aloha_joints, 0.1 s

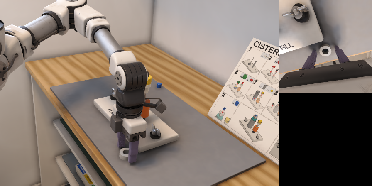R joints -37 101 96 133 86 79 91, 550 -171 30, 0 0 -100, -9 -100 0, 60. Torso joints 597. Base. Camera 161 -782 595, 50 73 -47, 84 -53 7
[-0.641, 1.764, 1.669, 2.314, 1.493, 1.370, 1.581, 0.54, 0.597, 0.000, 0.000, 0.000]

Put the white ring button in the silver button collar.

[-0.647, 1.760, 1.668, 2.312, 1.490, 1.367, 1.588, 0.30, 0.597, 0.000, 0.000, 0.000]
